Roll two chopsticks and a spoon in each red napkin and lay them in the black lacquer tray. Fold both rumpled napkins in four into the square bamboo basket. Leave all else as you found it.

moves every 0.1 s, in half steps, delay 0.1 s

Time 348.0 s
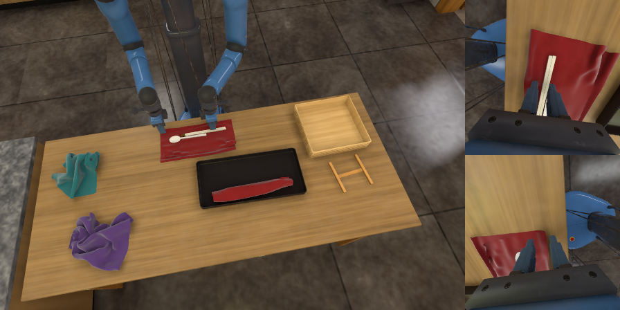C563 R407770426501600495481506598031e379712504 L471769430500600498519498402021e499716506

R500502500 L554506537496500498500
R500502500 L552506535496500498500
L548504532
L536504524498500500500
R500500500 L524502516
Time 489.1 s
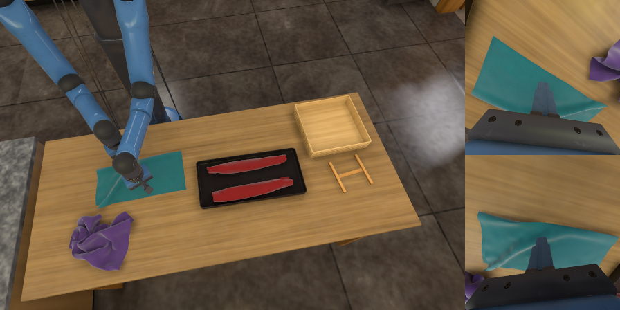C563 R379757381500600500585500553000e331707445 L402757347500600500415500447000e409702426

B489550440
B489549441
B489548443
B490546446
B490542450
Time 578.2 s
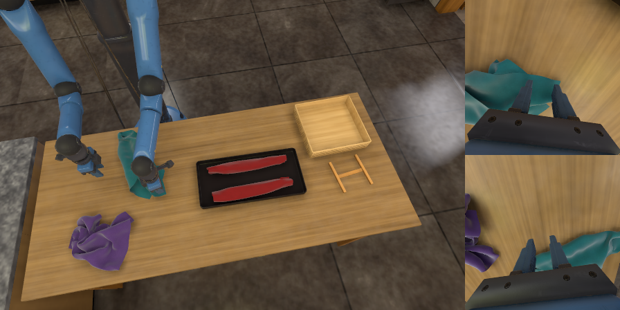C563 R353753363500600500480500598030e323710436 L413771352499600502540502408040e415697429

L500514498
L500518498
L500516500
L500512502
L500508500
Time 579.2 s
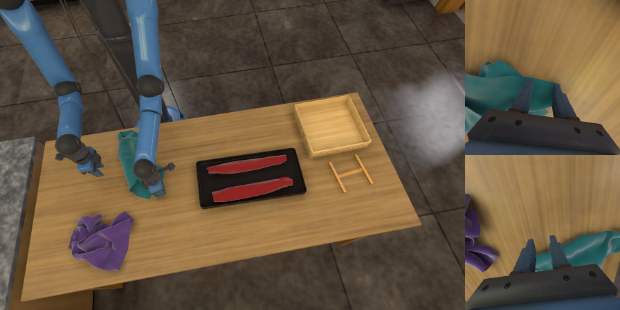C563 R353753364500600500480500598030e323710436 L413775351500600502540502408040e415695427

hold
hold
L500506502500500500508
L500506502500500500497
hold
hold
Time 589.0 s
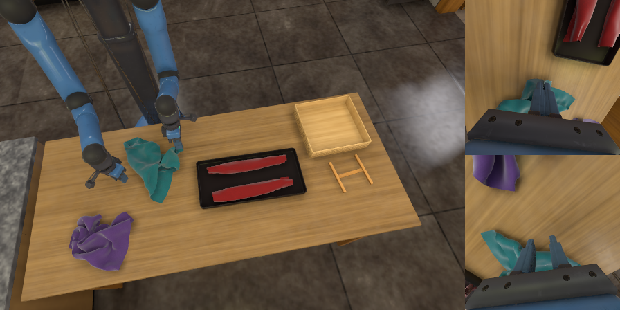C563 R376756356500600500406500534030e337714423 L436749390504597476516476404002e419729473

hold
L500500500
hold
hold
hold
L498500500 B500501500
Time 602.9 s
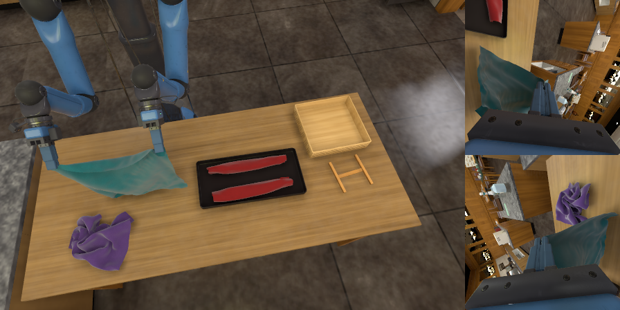C563 R353683338513562423489578561002e341714426 L436682352514561422511421439002e435712442

R500454500e500458496 L500456500e500458496
R500460498e498460500 L500460500e500460500
R500470500e498464510 L500468500e502464508
R500484502e498478514 Le502478512
hold
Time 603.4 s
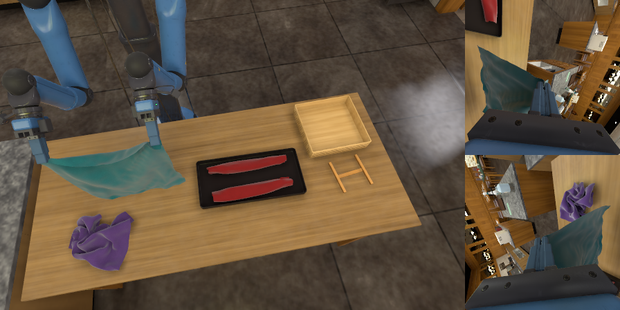C563 R353673337513562423489578561002e341704427 L436673352514562422511421439002e435702443

R500500500
hold
hold
L500498500
hold
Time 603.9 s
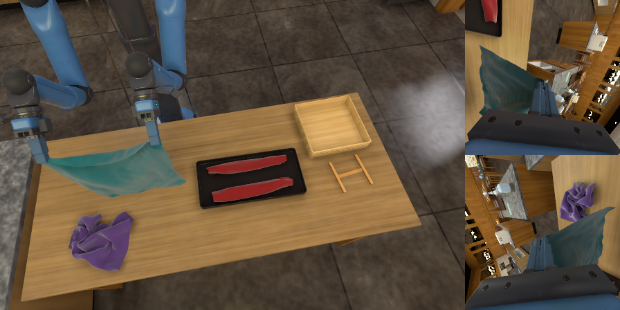C563 R353674337513562423489578561002e341704427 L436674352514562422511421439002e435703443

hold
hold
hold
hold
hold
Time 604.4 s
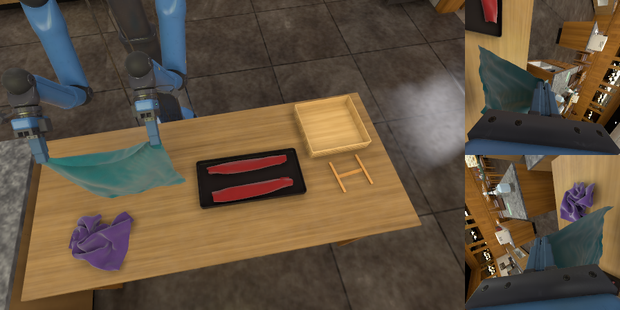C563 R353674337513562423489578561002e341704427 L436673352514561422511421439002e435703443

hold
hold
hold
hold
R498504496 L500506496
R496512492502500500500 L502516492502500500500
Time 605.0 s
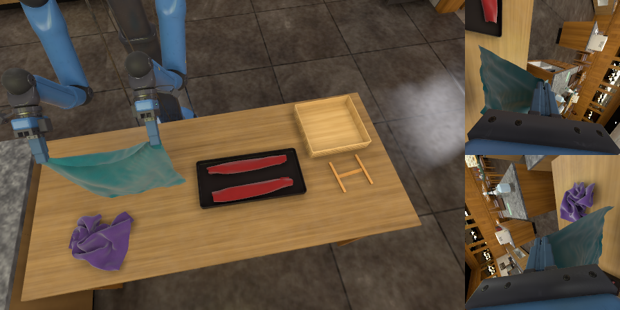C563 R353674337513562423489578561002e340704427 L436674352514561422511421439002e435703443

R494524484504500500500 L504532486504500500500
R494532478504500500500 L506542480506500500500
R494536478506500500500 L506548480508500502500
R492536484506500500500 L504546486506500502500
R492534502506500500500 L502540502506500500500
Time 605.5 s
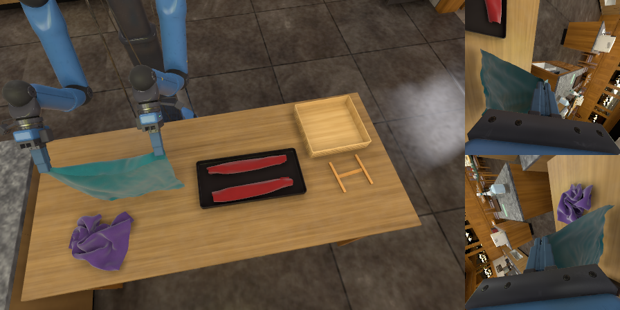C563 R352683332513566426489575565002e339704428 L437685347513566426511425435002e437704446

R492530524506500500500 L498532522506500500500
R490524542504500500500 L494526540506500502500
R489522552504500502500 L491522552
R491522556506500502500 L491520554504500500500
R491524554506500500500 L491522552506500500500
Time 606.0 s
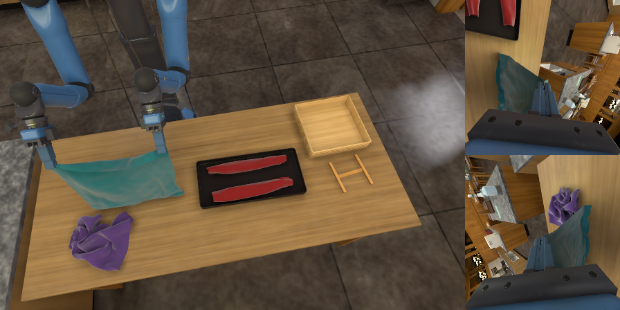C563 R349689341513569429488572568002e338707435 L436692356512569429512428432002e437707453

R491528552506500500500 L491526550506500500500
R491530550 L492530548504500500500
R491532550504500500500 L492530548504500502500
R491532550504500500500 L492530548504500502500
R491530550504500502500 L492530548504500500500
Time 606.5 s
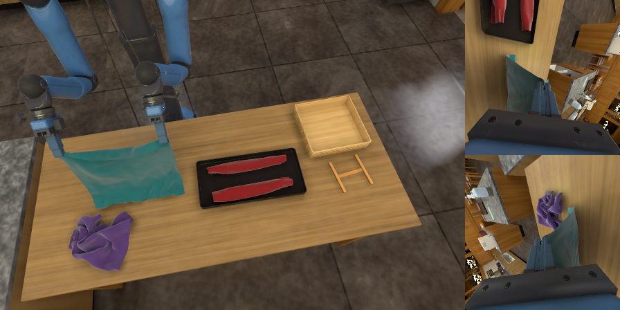C563 R347698357513572432488569571002e337712454 L433701371512573432513431428002e439711469

R491530550504500502500 L492530548504500500500
R492534548508500500500 L492532548508500502500
R492538548510500500500 L492534546510500502500
R492538546510500502500 L492538544510500502500
R492538546512500502500 L492540544512500502500
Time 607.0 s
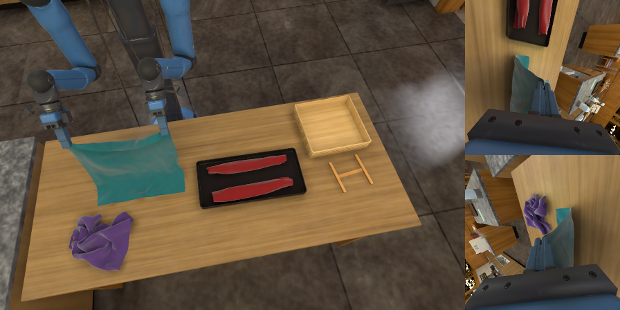C563 R344708370512577437487564576002e336713469 L431710384511577437513436424002e442713482

R492540546514500502500 L494538546514500502500
R494540546514500502500 L494538546514500502500
R494540546512500502500 L492538544512500502500
R492540548512500502500 L492540544512500502500
R492540548514500502500 L494540546514500502500
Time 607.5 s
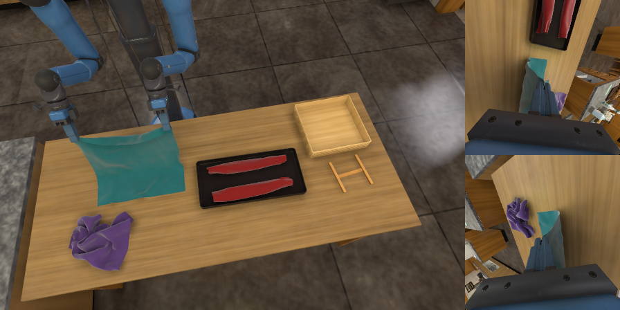C563 R342719383510584447485554583002e336711482 L429721396510584447515446417002e445712492

R492540546514500504500 L494540546516500502500
R492542544514500504500 L494540544516500502500
R494544542516500502500 L492542542514500502500
R494544544516502502500 L492542542514500504500
R492542544516500502500 L494542542516500504500
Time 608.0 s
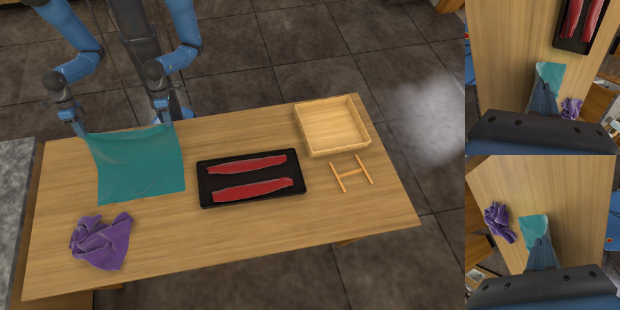C563 R340731395508591459484542590002e336709493 L426732408507591459516458411002e448711500

R492542544516500502500 L494542544516500502500
R494542544516500502500 L492542542516500502500
R494544542516500504500 L492542540516500502500
R492546542516500504500 L494542540518500504500
R494546542518500502500 L494544540518500504500
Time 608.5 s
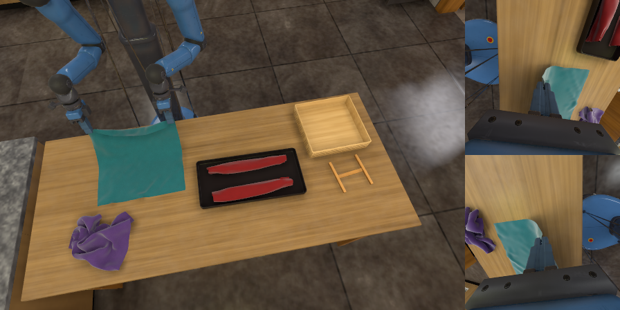C563 R338743407505596473483527595002e337706500 L424744419505596473517473405002e451710506

R494546540518500502500 L494544538518500504500
R494544538518500504500 L494544536518500502500
R494540534516500504500 L496540534516500502500
R496530526512500502500 L496530526512500502500
R496520518508500500500 L496518516508500502500
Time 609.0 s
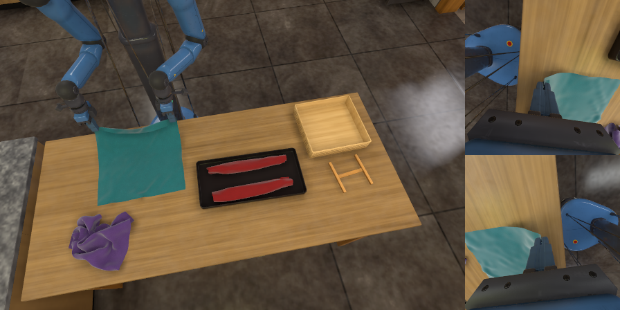C563 R336754416503599488483513598002e337705503 L423755429503599488517487402002e453709508

L498508508
R500502502
hold
hold
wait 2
R500496492 L502496492
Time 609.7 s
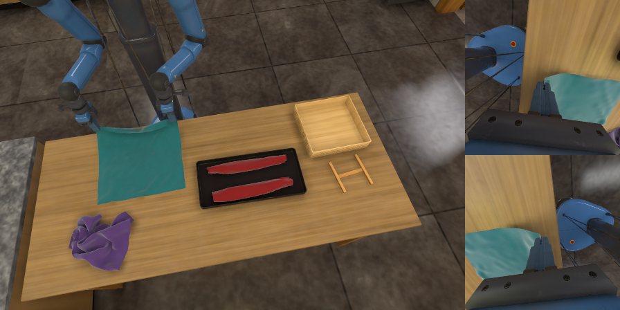C563 R336756417503599489483511598002e338705503 L423756430502599489517489402002e453709509

R502492480498500500500 L504492482
R504486466496500500500 L504488470496500500500
R506480454496500500500 L506484458494500498500
R507476444494500500500 L508480452494500498500
R507476442494500498500 L509478450494500498500
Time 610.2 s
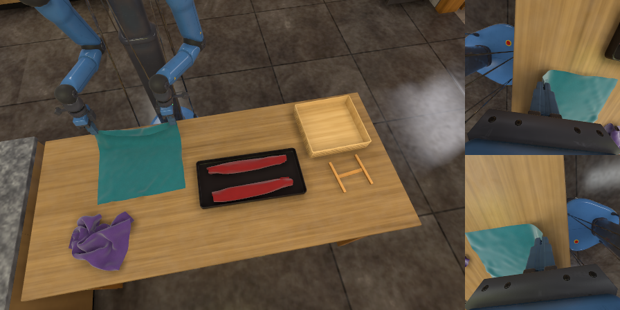C563 R337751407503599485483515597002e336708494 L424753421503599486517486403002e449711503

R507480442496500498500 L507482448
R509484442496500500500 L507486450496500500500
R509486440 L506490452
R509490440 L506494452
R507492440 L506496452
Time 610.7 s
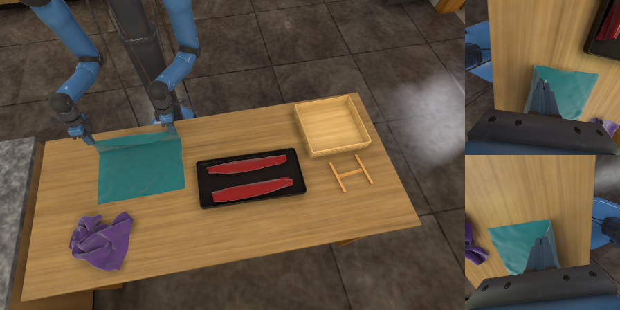C563 R339747391503598483483518597002e336712478 L426749407503599483517483403002e444712491

R507496440 L506498452
R509502442502502500500 L508504452502500500500
R509510446504502500500 L508510452504500500500
R507518446506500500500 L507514450506500500500
R507522446506498500500 L507518450506500502500
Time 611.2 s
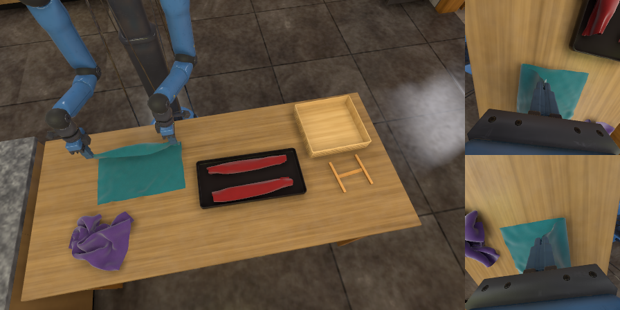C563 R341749375503599486483515598002e336713460 L428751394503599486517486402002e441712478

R509524448506500502500 L506522452506500502500
R509524450506500502500 L506524456506500500500
R506528456506500500500 L506524460506500500500
R506532460506500500500 L506526464506500502500
R506532464506500502500 L506528466506500502500
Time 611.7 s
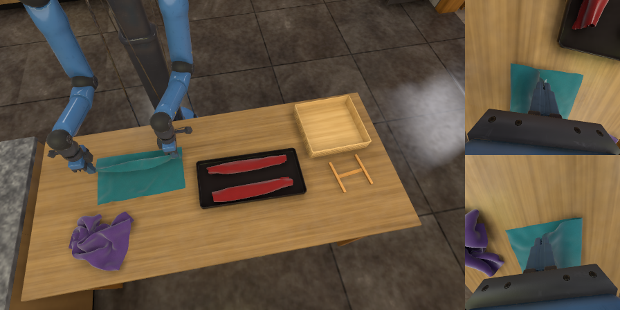C563 R344757362502600492483508598002e337710446 L430758382502600493517492402002e440710465

R504532464504500502500 L506528470506500500500
R504532468504500500500 L506528472504500500500
R506532470504500500500 L504528474504500500500
R504530474504500502500 L502526476504500502500
R504528478504500502500 L502524480504500502500
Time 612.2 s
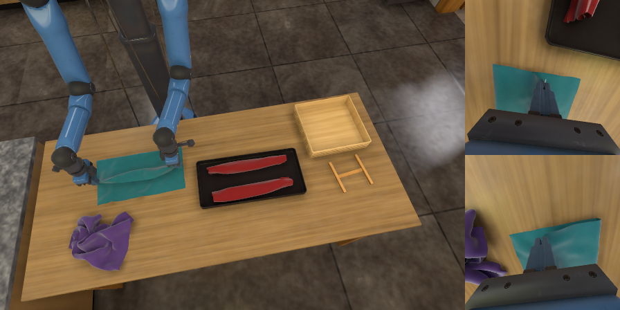C563 R345766353501600497482503598002e338707435 L431766374501600498517498402002e439708455

R504524482 L504524484
R504522484502500500500 L504520486502500500500
R502518488 L502514490
R500510492502500500500 L500508492
R500504496 L500504496
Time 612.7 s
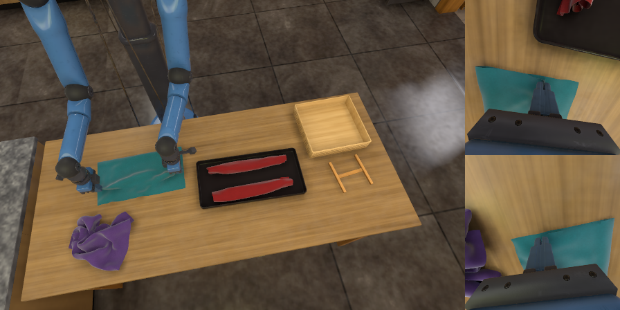C563 R346772349500600500482500598002e339705429 L432771370500600499517499402002e439706450

hold
L500500502502500500500
hold
hold
hold
R500500498 L500500496
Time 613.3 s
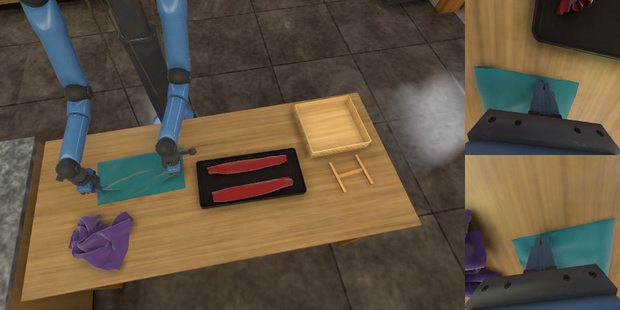C563 R346772349500600500482500598002e339705429 L432772370500600500517500402002e439706449

R500500494 L502500494
R502502490 L504502492
R502504486 L504504490
R502504484 L502504488
R502504482 L502504486
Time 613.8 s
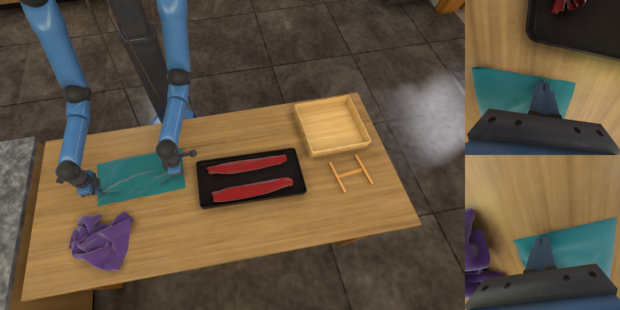C563 R346773346500600500482500598002e339703425 L433772368500600500517500402002e439704447

R504502482 L504504486
R504502486 L504502488
R502502490 L502502492
R500502492 L500502496
R500500496 L500500498
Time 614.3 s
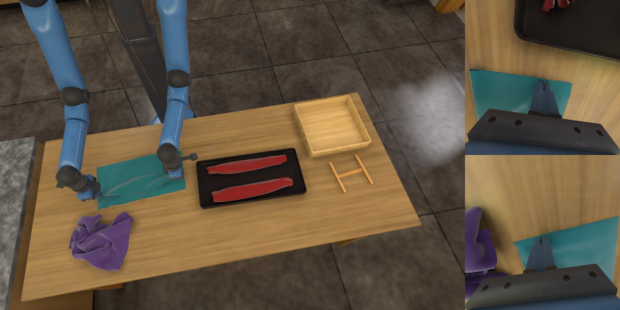C563 R347774342500600500482500598002e340701421 L434774365500600501517500402002e439703443

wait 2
L500500500
hold
R500494502 L500498500
R500486504 L500494500
R498474508 L500490502
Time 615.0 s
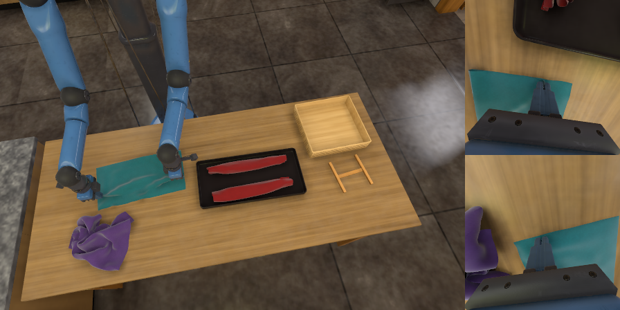C563 R347773342500600500482500598002e340701422 L434773365500600500517500402002e439703443

R498466512500498500500 L500488504
R498460512500496500500 L500486504
R500458512 L500486502
R500462510502498500500 L500486502
R500468506 L500488502
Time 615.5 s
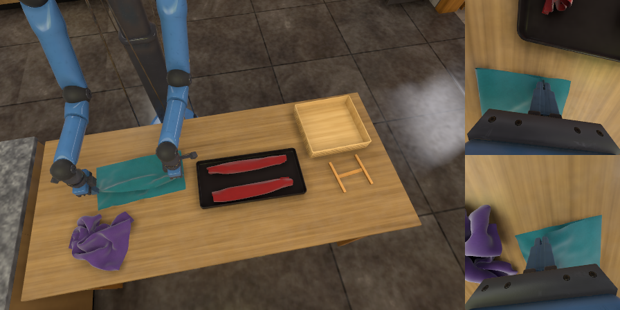C563 R347764345500600499481501598002e340703425 L434770365500600500517500402002e439703444

R502478496500498500500 L500490502
R504490486500496500500 L500492500
R504498478 L500494500
R506504476 L500496500
R506512480 L500500500
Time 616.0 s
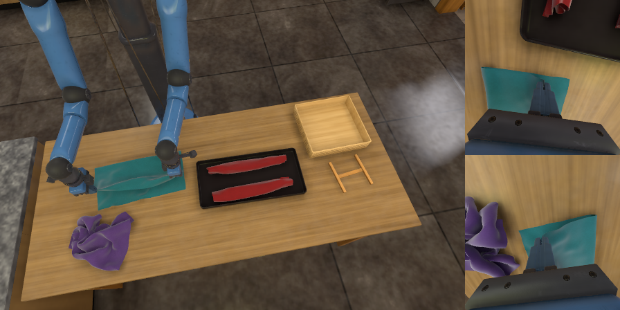C563 R347759342500600500478500598002e340701421 L434767365500600500517500402002e439704445

R504518484500498500500 L500504498
R502524486 L500510498
R502528490 L500512500
R502532492 L500514500
R502532492498498500500 L500516500
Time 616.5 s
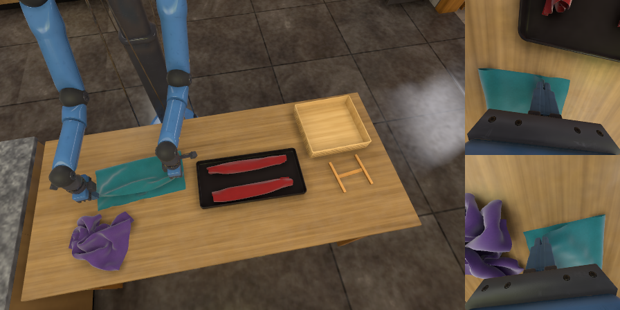C563 R348765339500600500477500597002e341699418 L434769365500600500517500402002e439703444

R500532492 L500516500
R500530494 L500514498
R500522496 L500510500
R502514496 L500508500
hold
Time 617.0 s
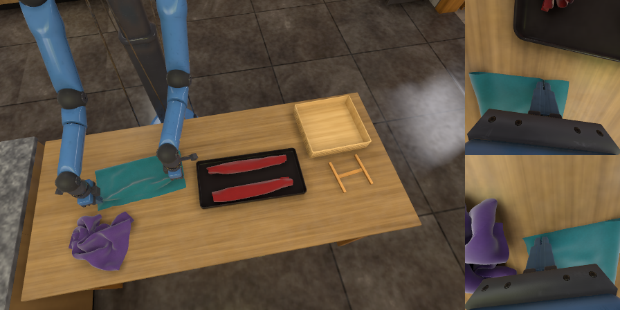C563 R349774337501600499476501597002e341697414 L434774365500600500517500402002e439703443

R500500500
hold
hold
R500500496500498500534 L502498496500498500538
R502498490500496500500 L502498490500496500500
R504498486 L502498484500494500500
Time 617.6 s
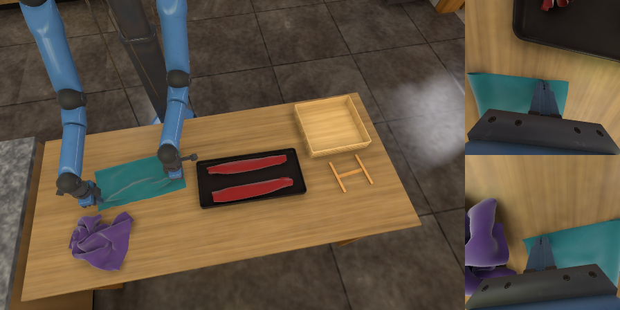C563 R349774336501600499476501597002e341696414 L434774364500600500518500402002e439703443

R504498486502496500500 L504500484500492500500
R502498488 L504498486500492500500
R502496488500498500500 L502498488
L502498494500498500500
hold
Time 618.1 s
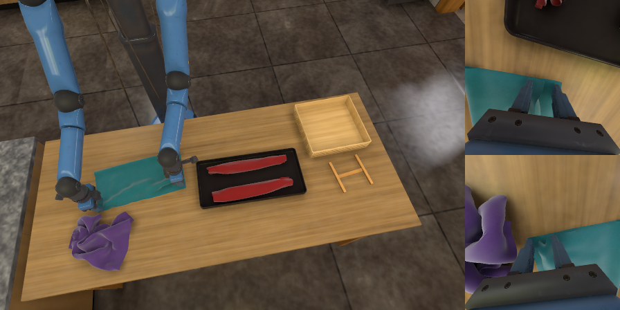C563 R350773332501600500473500596036e342692409 L435773360500600501524501403040e439700438

L500498500
hold
R500498500 L500498500
R500488500 L500488500500502500500
R502474502500504500500 L500478500500506500500
R508460508500510500500 L500466498500512500500
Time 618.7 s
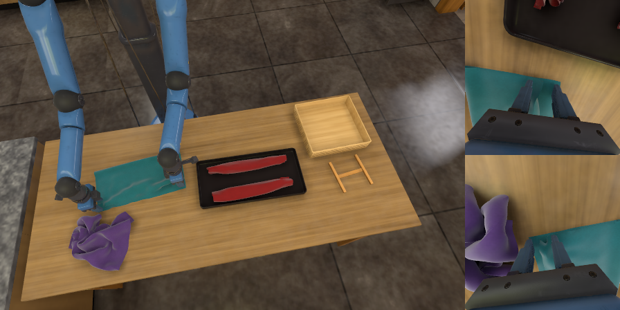C563 R350772332501600500473500596036e342693410 L435772360500600500523500403040e439700439

R516454518500516500500 L500458498500518500500
R528462530500524500500 L500464496500524500500
R540476540500530500500 L500476494500528500500
R548486546500534500500 L502484490500530500500
R551492551500536500500 L502486490500532500500
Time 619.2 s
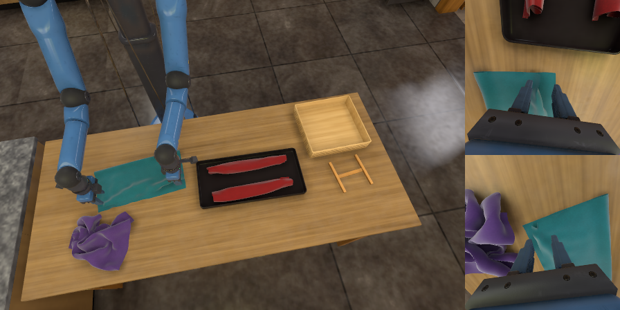C563 R357762340500600499494501600036e344700420 L435763359500600500502500400040e439700438

R553494553502536500500 L500488490500534500500
R553492551502536500500 L500488492500532500500
R553492551500536500500 L500490492500532500500
R553494553500536498500 L500492490500532500500
R555496553500534498500 L502494490500532500500
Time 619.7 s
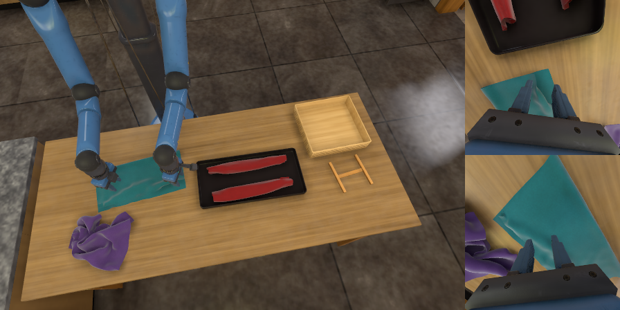C563 R372760354500600499529501596036e348705432 L435760356500600500471500404040e439698435

R557498553502532500500 L502496490500530500500
R559498553502530500500 L502498488500530500500
R561500553500530500500 L502498488500530500500
R561500553500530498500 L502498488500530500500
R561500553500530498500 L502500488500530500500
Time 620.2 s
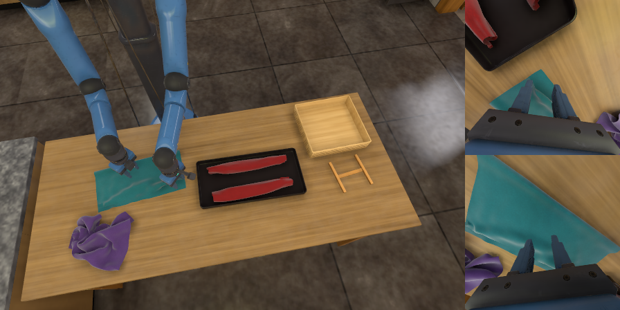C563 R388760368500600499556501583036e351708440 L435759353500600500444500417040e440696432

R561500553500530500500 L502500488498530500500
R559500553502530500500 L502498488498530500500
R557500551502530498500 L502498488500528500500
R554500547500526498500 L502500488500526500500
R542500536500520500500 L500500492500520500500
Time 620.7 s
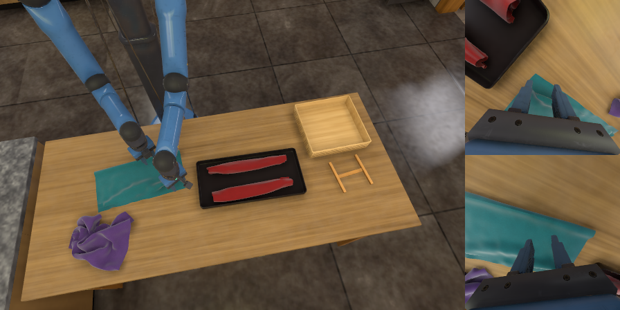C563 R404760383500600499577501564036e354708445 L436759349500600500423500436040e440694429

R528498522500514500500 L500498496500514500500
R512498510
hold
hold
R500500500
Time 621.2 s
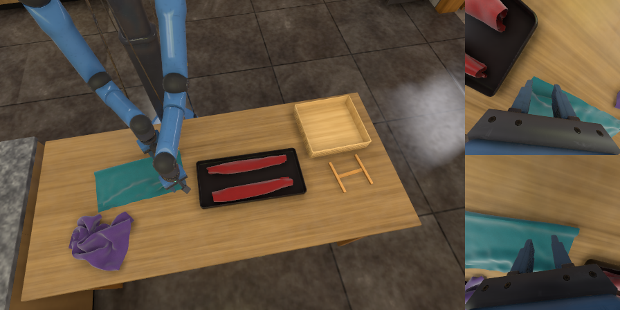C563 R409760387500600499582501557036e355708446 L436759348500600500418500443040e440693428

B500500499
B500502490
B499504475
B499507459
B499509446
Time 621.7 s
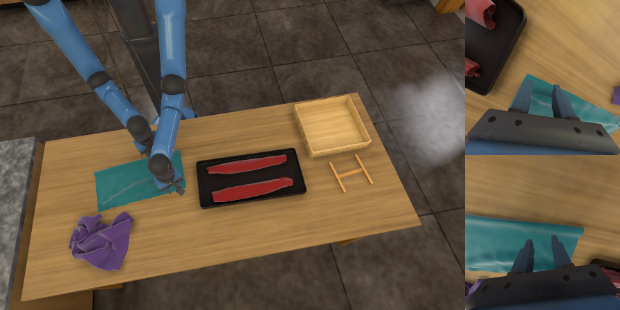C563 R403760386500600499586501551036e353708449 L427760346500600500414500449040e436693425

B499510438
B499510436
B499510439
B499508449
L500500500 B499506463
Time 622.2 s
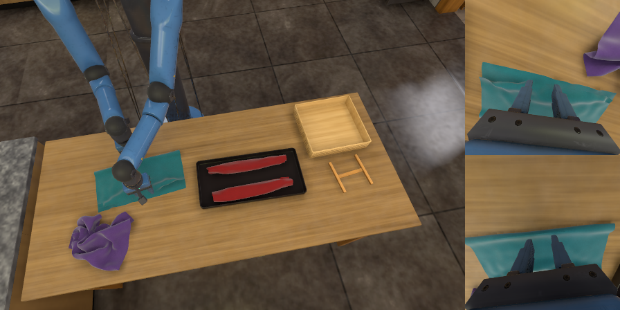C563 R383760386500600499595501531036e349708458 L398760341500600500405500469040e425693417

B500503480
hold
hold
hold
hold
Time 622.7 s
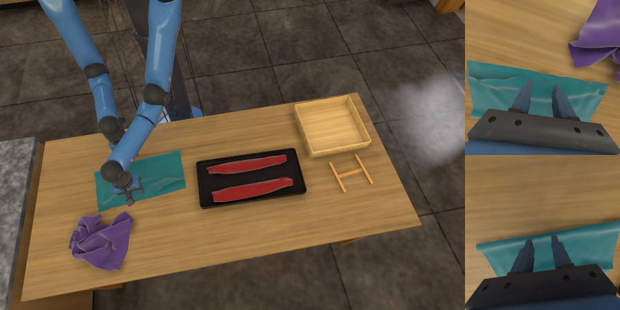C563 R380760386499600499596501527036e348708460 L393760341500600500404500472040e422693415

R500500500500500500520 L500500502500500500516
R500504500 L500504502
R502508500 L500508504
R502514500 L500514506
R502520500 L500522508502500502500
R504524500 L500526510
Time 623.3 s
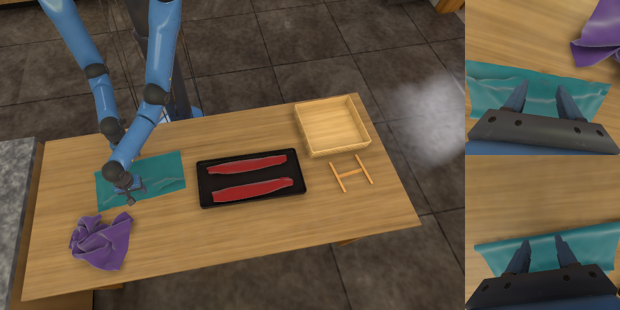C563 R381762386499600499596501528056e348708460 L393762342500600500404500472056e423694416

R504526498 L500526510502500500500
R502526498 L498526510502500500500
R502526500500500498500 L500526506
R502526500 L500526504
R500524500 L500522502
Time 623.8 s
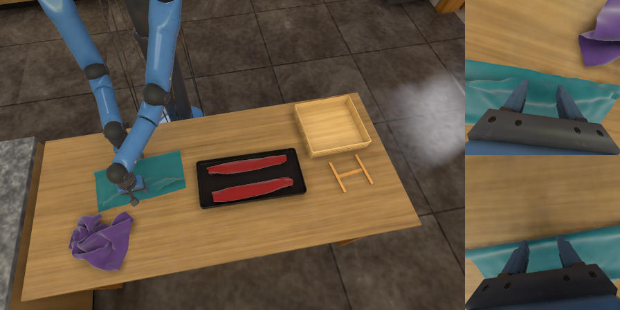C563 R381770386500600500596500528056e349708459 L393770344500600502404500472056e422693416

R500520500 L500520500
R500518500 L500518500
R500516500 L500516500
R500512502 L500512500
R500508502 L500506500
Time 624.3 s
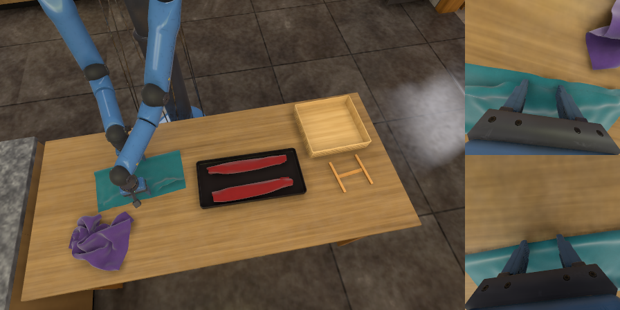C563 R381775386500600500596500528056e349708459 L393775344500600502404500472056e422692414

R500506500 L500506502
R500504500
hold
R500504500502500500500
hold
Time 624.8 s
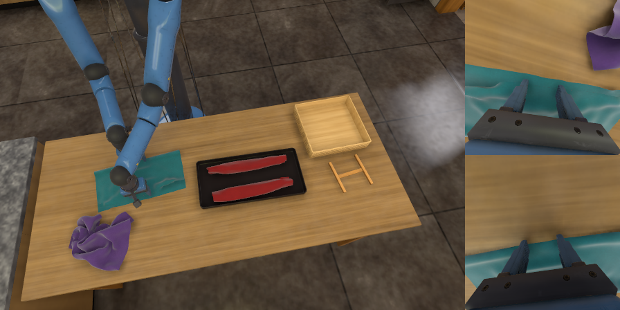C563 R381776386500600499596500528056e349708458 L393775344500600501404500472056e422692414

R500504500502500500497 L502506502502500500497
R500504500500500500508
hold
L500506502500500500508
R500504502502500500497 L500506502500500500497
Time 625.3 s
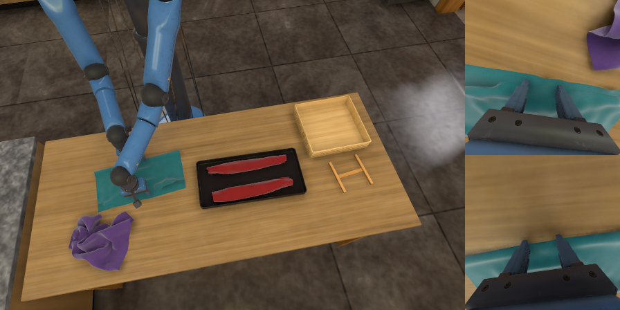C563 R381776386500600499596500527053e349708459 L393775344499600502404500472053e422692414

hold
hold
R498504500502500500508 L502506502502500500508
R500504500502500500497 L502506502502500500497
hold
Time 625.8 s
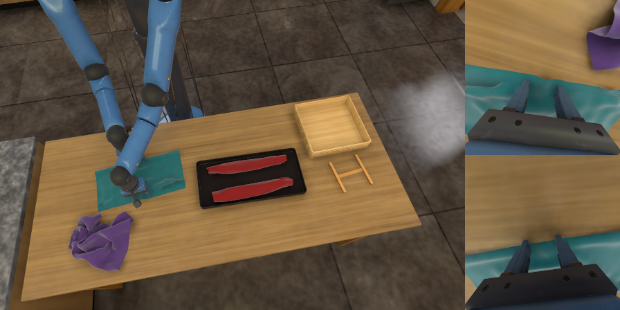C563 R381776386500600500596500527052e349708458 L393775344499600502404500472052e422691414

hold
L500506500500500500500
R498504500500500500497
L502506502500500500497
R500504500500500500497
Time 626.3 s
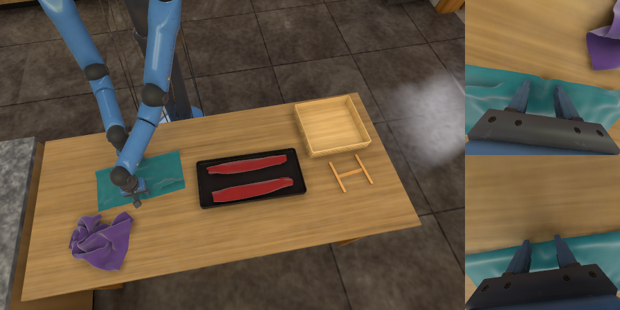C563 R381776386500600499596500528047e349708458 L393775344499600502404500472045e422692414

L502506502502500500497
R498504502502500500497
L500506502500500500497
R500504500502500500497
L502506502500500500497
